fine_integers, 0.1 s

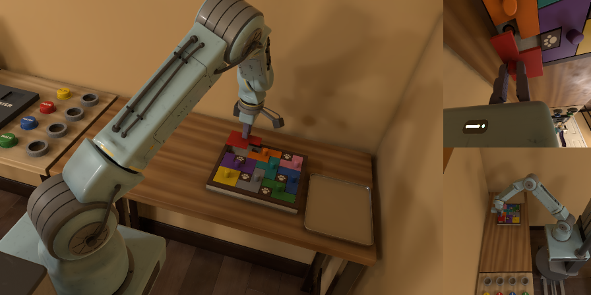R 584 -191 78, 1 1 -100, -99 12 -1, 14. Base. Camera -249 -307 726, 74 16 -65, 28 -96 7
58385,-19148,7814,-20796,23363,53,1436,0,0,0

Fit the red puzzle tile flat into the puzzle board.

58379,-19053,6668,-20770,23388,31,480,5,11,0
